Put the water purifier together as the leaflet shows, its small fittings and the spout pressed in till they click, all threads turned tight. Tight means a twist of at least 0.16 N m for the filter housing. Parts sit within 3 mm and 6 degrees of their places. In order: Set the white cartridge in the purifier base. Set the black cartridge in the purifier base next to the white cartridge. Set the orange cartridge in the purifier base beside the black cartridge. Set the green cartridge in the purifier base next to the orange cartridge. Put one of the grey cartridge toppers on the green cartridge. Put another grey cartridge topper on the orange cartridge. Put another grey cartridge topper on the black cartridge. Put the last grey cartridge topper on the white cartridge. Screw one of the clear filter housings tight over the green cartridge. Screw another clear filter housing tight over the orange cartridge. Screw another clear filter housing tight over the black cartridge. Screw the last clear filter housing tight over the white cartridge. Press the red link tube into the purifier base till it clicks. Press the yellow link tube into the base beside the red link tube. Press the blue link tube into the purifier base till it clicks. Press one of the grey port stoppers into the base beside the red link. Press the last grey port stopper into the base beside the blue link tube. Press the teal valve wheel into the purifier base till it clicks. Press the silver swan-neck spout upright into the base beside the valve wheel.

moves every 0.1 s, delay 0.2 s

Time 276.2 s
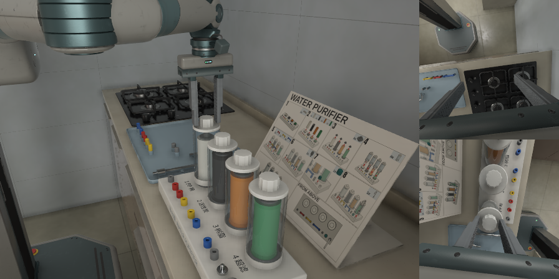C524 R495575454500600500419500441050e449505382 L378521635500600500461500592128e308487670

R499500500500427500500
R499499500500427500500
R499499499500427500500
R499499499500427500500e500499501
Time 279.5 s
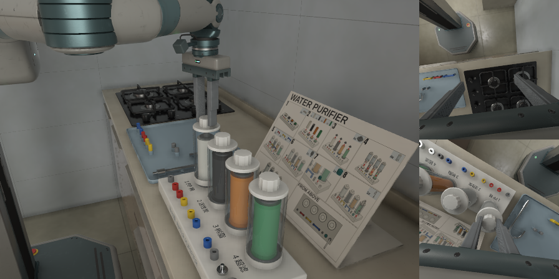C524 R495575454500600500439500579034e449505382 L378521635500600500461500592128e309488670

R499500500500571500500
R499500500500572500500
R499500500500573500500
R499500500500573499500
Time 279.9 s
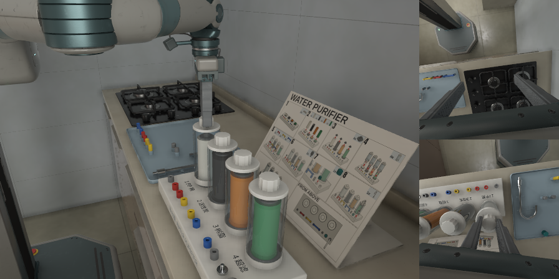C524 R495575454500600500518500598034e449505382 L378521635500600500461500592128e309488670

R499500500500573499500e500500501
R499500500500573499500
R499500500500573499500
R499500500500573499500
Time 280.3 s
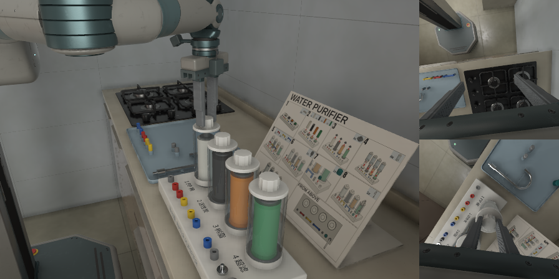C524 R495575454500600500577500563034e449505382 L378521635500600500461500592128e309488670

R499500500500573499500e500500501
R499500500500573499500
R499500500500573499500
R499500500500573499500e500499501
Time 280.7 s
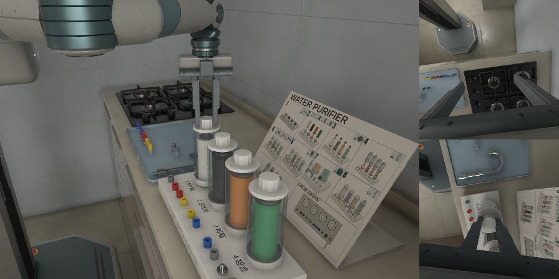C524 R495575454500600500599500489034e449506383 L378521635500600500461500592128e309488670

R499500500500573499500
R499500500500573499500
R499500500500573499500
R499500500500573499500e500499502
